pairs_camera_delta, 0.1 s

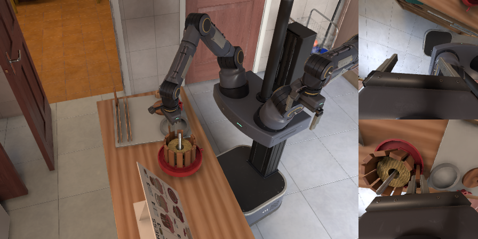R -37 38 1498, 1 71 70, -49 -61 63, 10. L 450 -11 1201, 0 72 70, -52 -60 61, 110. Base. Camera 1233, 0 -72 -69

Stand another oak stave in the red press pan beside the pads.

R: position x=+5 y=+8 z=-4 rotation rx=-0.3 ry=-0.1 rz=+0.5 grip=-10 | L: position x=+0 y=+0 z=+0 | base forward=+0 left=+0 turn_left=+0.0
